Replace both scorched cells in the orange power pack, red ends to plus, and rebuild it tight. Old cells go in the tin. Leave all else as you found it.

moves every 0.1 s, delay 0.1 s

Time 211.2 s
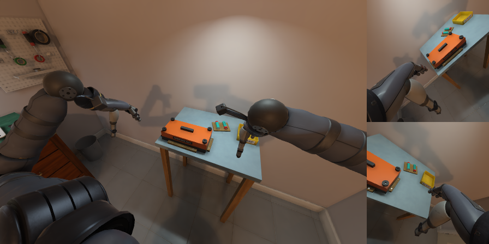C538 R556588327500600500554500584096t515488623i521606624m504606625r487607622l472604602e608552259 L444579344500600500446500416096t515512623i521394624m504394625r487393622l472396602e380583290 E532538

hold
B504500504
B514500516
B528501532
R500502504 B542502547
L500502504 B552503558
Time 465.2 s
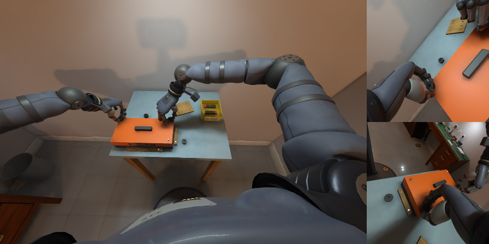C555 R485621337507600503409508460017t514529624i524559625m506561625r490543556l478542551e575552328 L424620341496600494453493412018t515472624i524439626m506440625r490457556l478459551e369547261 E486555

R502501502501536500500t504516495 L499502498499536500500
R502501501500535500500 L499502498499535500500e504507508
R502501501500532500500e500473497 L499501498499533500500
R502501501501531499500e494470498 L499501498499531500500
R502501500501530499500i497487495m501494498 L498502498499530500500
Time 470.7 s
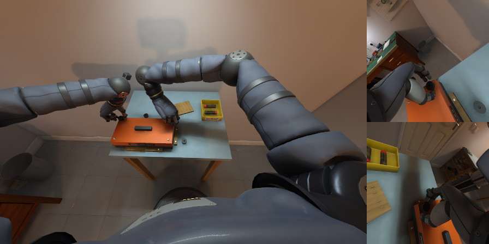C555 R485620338494600505573508432034t515522624i524571625m507571625r490541566l478539559e539551330 L424620341507600499599493491035t515478625i523428625m506428625r490460566l478461559e389550286 E486555

Rt500504500i500496500m500495500 Lt500494500i500505500m500505500
Rt500504500i500496500m500495500 Lm500505500
Rt500504500i500496500m500495500 L500500500500501500500t500495500i500505500m500505500
Rt500504500i500496500m500495500 L500500500t500500499i500505500m500505500
R500500500500501500500t500504500i500496500m500495500 Lt500501500i500505500m500505500
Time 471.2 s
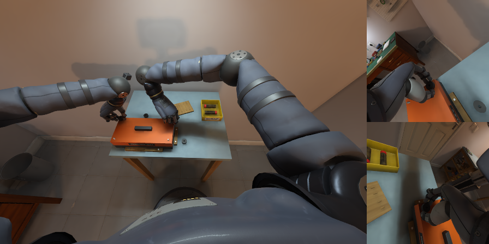C555 R485620338494600505573508432022t515527624i524565625m507564626r490541566l478539559e539551330 L424620341507600499599493490022t515472625i523435626m506436626r490460566l478461559e389550286 E486555

Rt500499500i500495500m500497500 Li500501500m500505500
Ri500495500m500500499 L500500500500501500500m500505500
R500500500500501500500t500508498i499498499m499495498r500500499 Lt500498500i500502500m500501500
R500501500500503500500t501517496i498494498m499492497r500500497l501501498 L501500500500502499500t500492498i500505499m500503498r500500499
R500500500500505500500t502520495i498492497m499490497 L501500500500505499500t501489497i499506498m500505497r500500497l501500497
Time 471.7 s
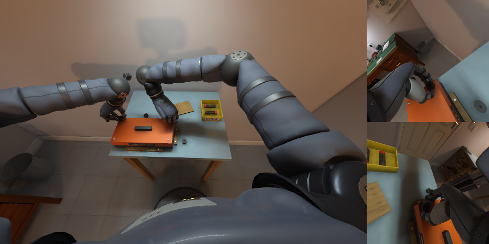C555 R485620338494600505571508430018t515529624i523563625m506562625r490541565l479539559e539552330 L423620341508600499599492489020t515473625i524437626m506439626r490460566l478461559e388550286 E486555

R500500500500512500500t502515496i499493498m500493497r500500497l501501497 L500500500500513500500t501488497i499507498m500506497
R500500499500522500500t502514496r500500497 L500500500500522500500t501487496i499508497m500507497r500500497
R500500499500537500500r500500497l500500498e517504502 L501500501500537500500t501485496r500500497l501500498e483491482
R500501500500550500500m500493497r500500497l500500498 L501500501500550500500t500486496r500500497l500500498
R500500500500556500500t502515496m500492497l500500498e536503503 L501499500500556500500i499508498r500500497l500500498e473492467
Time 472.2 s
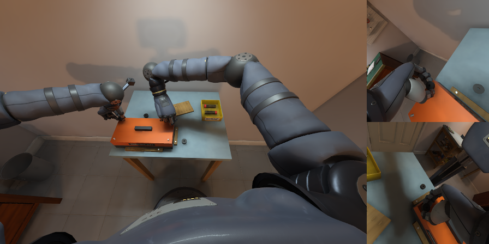C555 R485621338498600508525508403018t515529624i524562625m506561625r490541560l479540555e547554331 L423621341506600495579492439018t516471624i524438625m506440625r490460561l479460555e381547278 E486555

R500500500500557501500t502517494i499492497m499491496r500501497l500501498 L501500500500557500500t501485496i498509498r500500497l500500498
R500500500500555501500t502520494i499491497m499490496l500501498e544499499 L502500500500555500500t501483495i498510497m500508497l500499498e478496467
R500500500500553500500t503520493i498490496r500501498l500501498 L502500499500553499500t501481494i498511496m499509496r500499498l500499498e485492474
R500500500500547500500i498490497r500501498l500501498 L501500498500547499500t501480494i498512496
R501500500501540501500 L501500498500539499500m500510495r499499499l500499499e495494489
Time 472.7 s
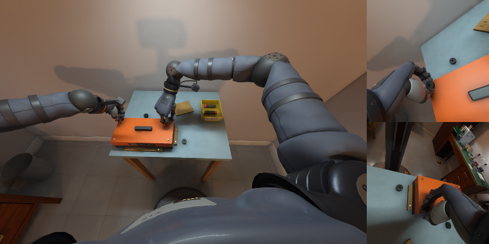C555 R485621338506600505433508426017t514530624i523562625m506561625r490542557l478541552e567553330 L424621341499600492492492401017t516470624i524437626m505440625r491459557l479459552e371544263 E486555

R501500500501535501500 L501500499500535499500t501481494i498513496r499499499l500499499
R501500500500534500500e519485495 L500500498500534500500e499499498
R501500500500534500500e512476496 L501500498499534500500
R501500500501534500500 L501500498499534500500r500499499
R501500500501534500500e501469496 L500500498499534499500
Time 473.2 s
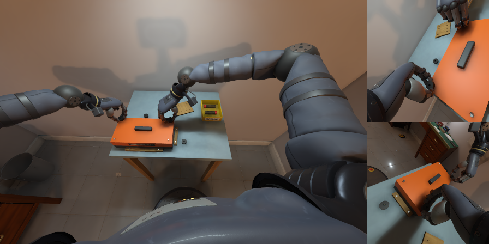C555 R485621338508600501402508482017t515530624i524563625m506561625r490542556l478542551e577544327 L424621341494600495434492426017t515470624i524437626m507440625r490458556l478458551e370545262 E486555

R501500500500532500500 L500500498499532499500
R501500499500529500500e495476497 L500500497499530500500e506510510
R501500499500528499500e498487498 L500500497499528500500
R501500499500529499500 L500500498498528500500
R501501499500532499500 L499500497498532500500
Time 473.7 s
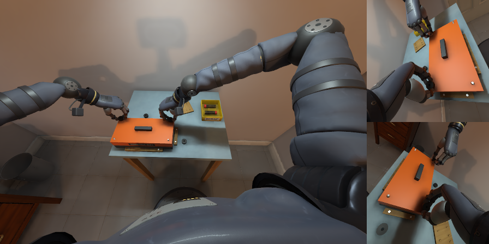C555 R485620338507600497407508536017t515530624i524563625m506562625r490542556l478542551e575533326 L424621341492600499404492472017t515470624i524437626m507439625r490458556l478458551e373550268 E486555

R501500500500537499500 L499500497499537500500
R501500500500540500500 L499500497499540500500e519504526
R501500500500546499500t501518494i498489496m500489495r499501500 L499500497499546501500
R501500499500554499500e468510508 L498500497499553501500
R500500499500558499500t501516495m500490496 L498500498498557501500
